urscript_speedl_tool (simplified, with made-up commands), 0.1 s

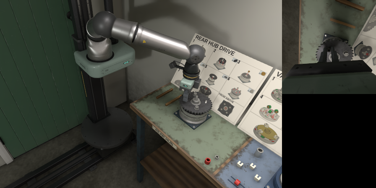R 213 646 729, 0 100 -1, 49 0 87, 13. Base. Camera 1559, 1 65 76, 100 -1 0

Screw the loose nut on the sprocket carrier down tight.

speedl(in_tool([0.000, 0.000, 0.000, 0.01, 0.01, 2.00]), a=5)
rq_move(239)
set_base([0.000, 0.000, 0.00])
